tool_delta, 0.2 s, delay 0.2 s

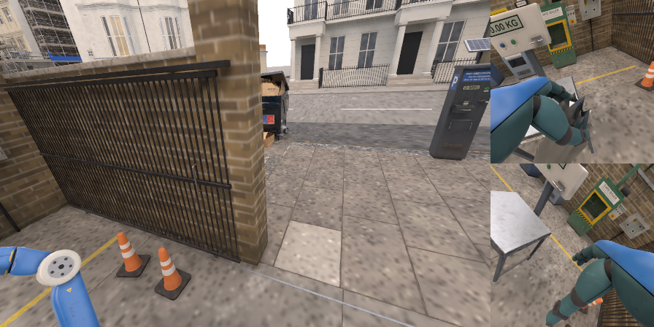R -931 513 297, 0 100 0, -97 0 26, 96, tips 15 -12 123, 21 106 124, 4 106 125. L -1019 679 -10, 11 90 43, 97 0 -25, 51, tips 16 -14 125, 21 -78 125, 4 -82 125. Base. Camera 1051, -3 43 90, 100 8 0

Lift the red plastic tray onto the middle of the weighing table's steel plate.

R500499500t500500500 L501501500500500500485t501484498i500510499m500506499 B572561463
